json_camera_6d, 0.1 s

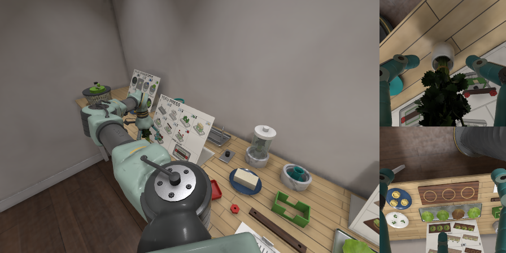R 390 318 -124, 0 83 56, -17 -56 81, 142, tips 0 -82 147, 71 41 147, -71 41 147. L -237 68 850, 0 83 56, -62 -44 65, 75, tips 0 46 146, 40 -23 146, -40 -23 146. Base. Head 80 34. Camera 1496, 0 -83 -57
{"right": {"position": [0.390, 0.318, -0.124], "rotation": [-0.985, 0.096, -0.141, -0.171, -0.557, 0.813], "gripper": 0.142, "thumb": [0.000, -0.082, 0.147], "index": [0.071, 0.041, 0.147], "middle": [-0.071, 0.041, 0.147]}, "left": {"position": [-0.237, 0.068, 0.850], "rotation": [-0.786, 0.348, -0.512, -0.619, -0.442, 0.649], "gripper": 0.075, "thumb": [0.000, 0.046, 0.146], "index": [0.040, -0.023, 0.146], "middle": [-0.040, -0.023, 0.146]}, "base": [0.000, 0.000, 0.000], "head": [1.399, 0.599]}

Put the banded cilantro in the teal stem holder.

{"right": {"position": [0.390, 0.318, -0.124], "rotation": [-0.985, 0.096, -0.141, -0.171, -0.557, 0.813], "gripper": 0.142, "thumb": [0.000, -0.082, 0.147], "index": [0.071, 0.041, 0.147], "middle": [-0.071, 0.041, 0.147]}, "left": {"position": [-0.237, 0.068, 0.850], "rotation": [-0.786, 0.348, -0.511, -0.619, -0.442, 0.649], "gripper": 0.057, "thumb": [0.000, 0.034, 0.146], "index": [0.030, -0.017, 0.146], "middle": [-0.030, -0.017, 0.146]}, "base": [0.000, 0.000, 0.000], "head": [1.397, 0.600]}
